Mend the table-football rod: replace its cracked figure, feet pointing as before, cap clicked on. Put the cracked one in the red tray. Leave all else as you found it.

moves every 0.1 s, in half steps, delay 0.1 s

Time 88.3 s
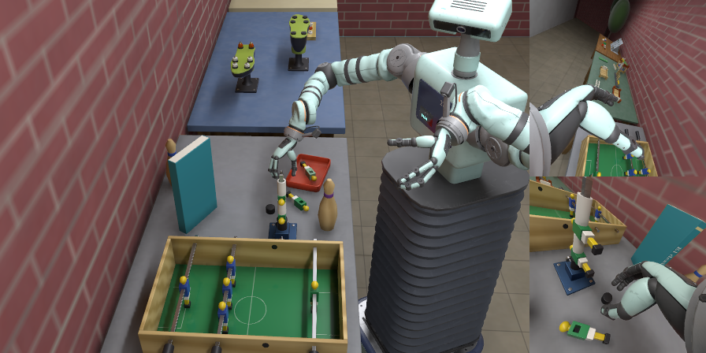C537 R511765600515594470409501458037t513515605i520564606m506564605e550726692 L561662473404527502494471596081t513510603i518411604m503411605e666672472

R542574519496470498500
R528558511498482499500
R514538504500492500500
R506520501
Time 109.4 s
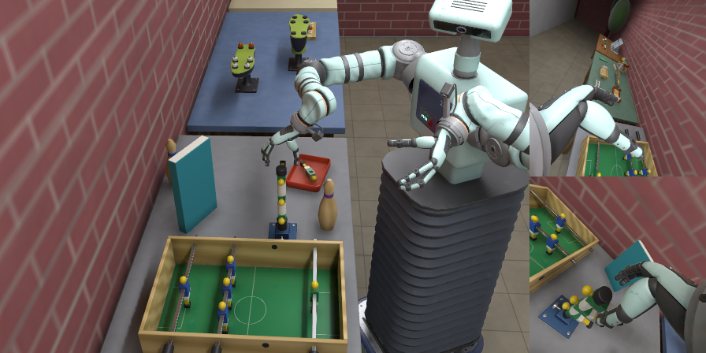C537 R506724566499600497400499508068t513499604i520580605m505580605e532696638 L561662473404527502494471596081t513510603i518411604m503411605e666671472

R505446551t500499500
R504460544501500498500
R504474528
R502486514
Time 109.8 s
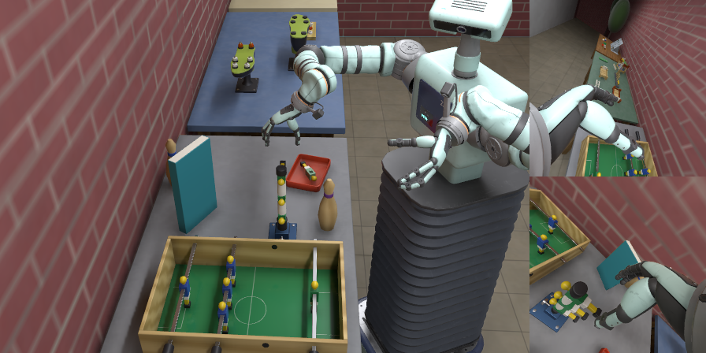C537 R507714575499600497400500508071t512497604i520581605m505581605e531688647 L561662473404527502494472596081t513510603i518411604m503411605e666672472

hold
hold
hold
hold
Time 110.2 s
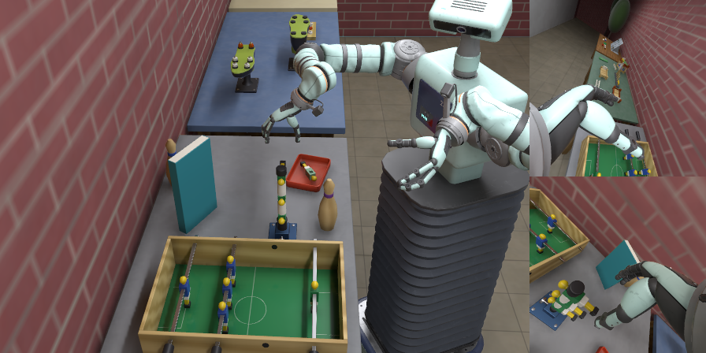C537 R507713575500600497400500508071t512497604i520581605m505581605e531687648 L561662473404527502494471596081t513510603i518411604m503411605e666672472

hold
hold
hold
hold
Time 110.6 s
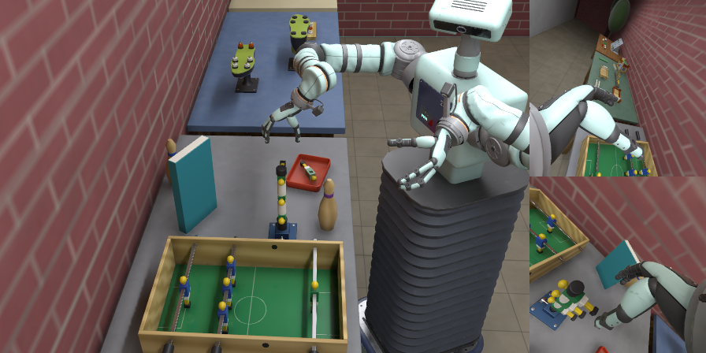C537 R507713575500600497400500508071t512497604i520581605m505581605e531687648 L561662473404527502494471596081t513510603i518411604m503411605e666672472

hold
hold
hold
hold
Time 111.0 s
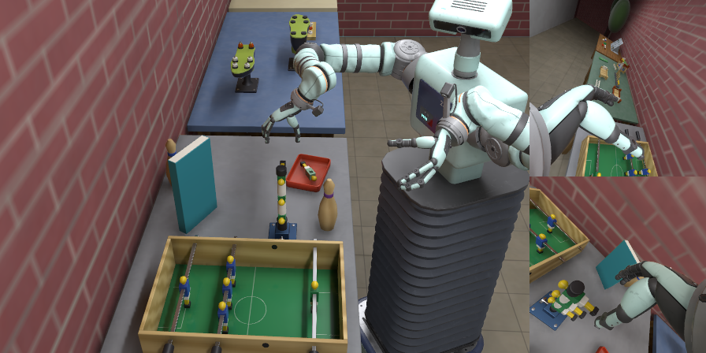C537 R507713575500600497400500508071t512497604i520581605m505581605e531687648 L561662473404527502494471596081t513510603i518411604m503411605e666672472

hold
hold
hold
hold
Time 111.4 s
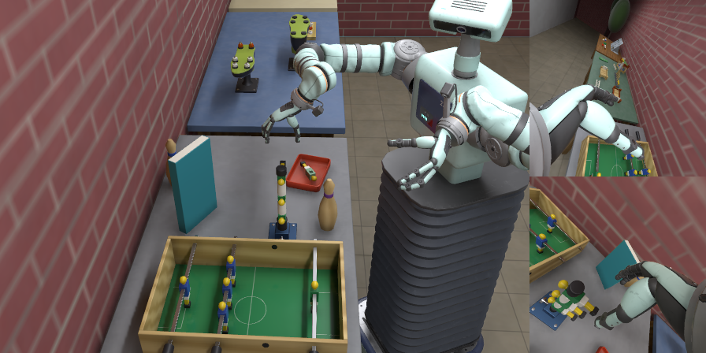C537 R507713575500600497400500508071t512497604i520581605m505581605e531687648 L561662473404527502494471596081t513510603i518411604m503411605e666672472

done
